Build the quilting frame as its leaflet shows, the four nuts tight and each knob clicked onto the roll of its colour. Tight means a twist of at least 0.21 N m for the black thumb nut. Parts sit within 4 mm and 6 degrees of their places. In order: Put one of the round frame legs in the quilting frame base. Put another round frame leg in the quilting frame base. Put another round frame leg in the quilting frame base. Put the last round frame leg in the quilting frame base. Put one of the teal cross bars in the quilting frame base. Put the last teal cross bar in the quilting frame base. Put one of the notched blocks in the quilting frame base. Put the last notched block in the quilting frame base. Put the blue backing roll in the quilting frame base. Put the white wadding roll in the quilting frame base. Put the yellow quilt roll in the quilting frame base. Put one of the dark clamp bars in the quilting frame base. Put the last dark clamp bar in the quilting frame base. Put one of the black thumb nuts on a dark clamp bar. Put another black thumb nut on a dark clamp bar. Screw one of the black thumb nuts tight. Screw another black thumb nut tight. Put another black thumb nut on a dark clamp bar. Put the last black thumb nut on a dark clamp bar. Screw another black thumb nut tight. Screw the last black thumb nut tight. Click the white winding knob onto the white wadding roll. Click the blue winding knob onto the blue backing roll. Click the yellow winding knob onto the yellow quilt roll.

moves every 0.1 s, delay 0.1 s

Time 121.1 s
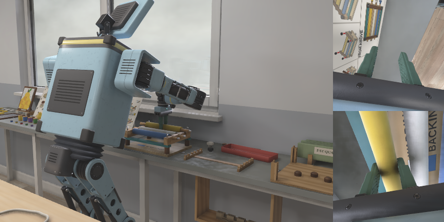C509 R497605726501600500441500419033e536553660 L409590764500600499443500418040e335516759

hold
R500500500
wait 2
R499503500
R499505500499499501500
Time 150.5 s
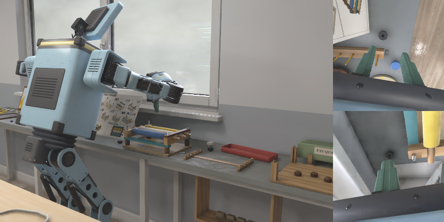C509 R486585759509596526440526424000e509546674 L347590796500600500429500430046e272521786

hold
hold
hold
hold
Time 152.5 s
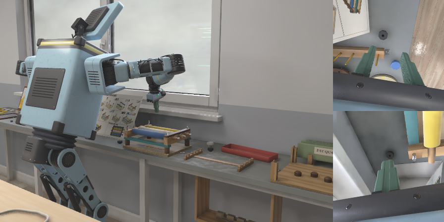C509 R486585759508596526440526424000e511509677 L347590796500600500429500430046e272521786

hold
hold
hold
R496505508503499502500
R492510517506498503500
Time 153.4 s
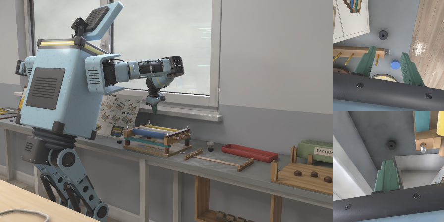C509 R481592770499592539442531425000e510517682 L347590796500600500429500430046e272521786

R486517530512496506500e496518512
R486517529512496506500e495521511
R487518528512496506500
R488519525510496506500
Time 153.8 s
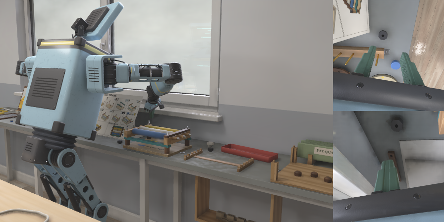C509 R475599783488583554443539427000e508526687 L347590796500600500429500430046e272521786

R490521519507497504500
R492520515504499501500
R493522511503500499500
R493523509
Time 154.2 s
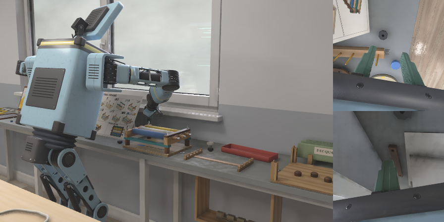C509 R471608791482577561444543429000e504535692 L347590796500600500429500430046e272521786

R493524509502500500500
R494522510503499500500
R492519512503499500500
R491514515503499501500
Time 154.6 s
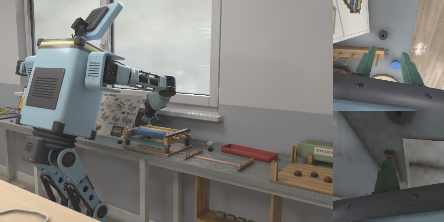C509 R468618795482575563445546430000e500542696 L347590796500600500429500430046e273521786

R489508518504498502500e488506515
R489505519504497502500
R489503519504497502500
R489503518504497503500
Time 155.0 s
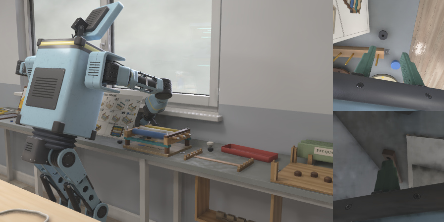C509 R463622803478571567446548431000e494544703 L347590796500600500429500430046e272521786

R490503517504498503500
R492500515504498502500
R496501508
R499500503501500500500
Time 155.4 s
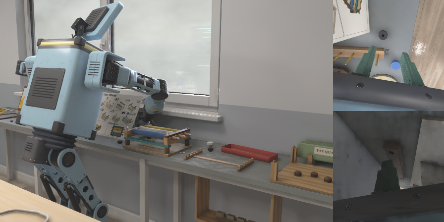C509 R459622810473566570447550432000e490547707 L347590796500600500429500430046e272521786

hold
hold
hold
R501501499
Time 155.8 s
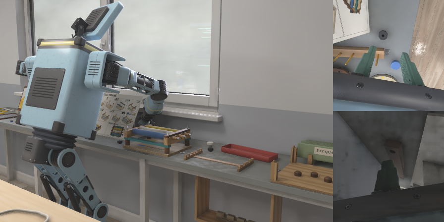C509 R459623810473566570446550432000e490546707 L347590796500600500429500430046e272521786

R502502498
R502503498
R501505499
R500506500
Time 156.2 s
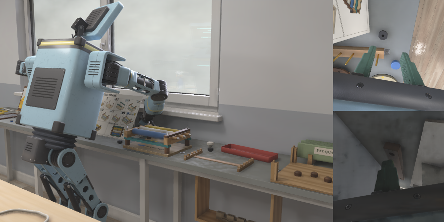C509 R460624809473566570446550432000e490547707 L347590796500600500429500430046e272521786

R500506500
R500500500
hold
hold
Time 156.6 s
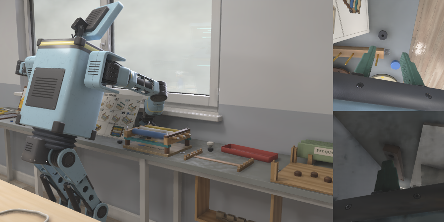C509 R460624809473566570446550432000e490548707 L347590796500600500429500430046e272521786

hold
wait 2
R500502500
R502503499
R508504495498502497500e503498497
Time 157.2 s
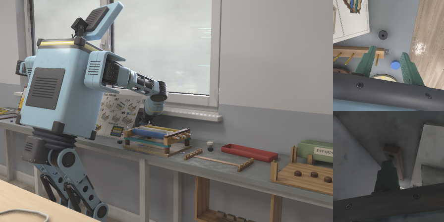C509 R460624809473566570446550432000e490548707 L347590796500600500429500430046e272521786

R515504489496504494500e507497493
R519504486494505493500e510500489
R522504484494506492500e510501488
R524504483494507491500
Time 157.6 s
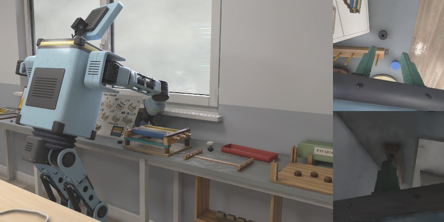C509 R467624804484572567447551433000e494547703 L347590796500600500429500430046e272521786

R525504483494507491500
R524504484493508490500
R524504484492509489500
R524504483492509489500
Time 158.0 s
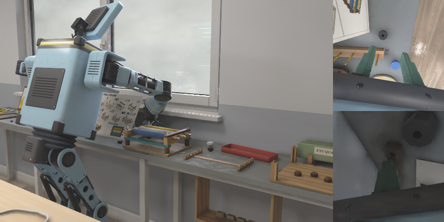C509 R476625798503579561447553434000e497546699 L347590796500600500429500430046e272521786

R525504483493508489500
R524503483495506492500
R523503484497504496500
R522503484498502498500
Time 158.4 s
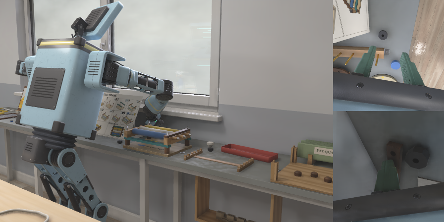C509 R486625791517582555447554435000e499545696 L347590796500600500429500430046e273521786

R521503484498501499500e509494489
R521503485e509493489
R521503485499501499500
R522503484
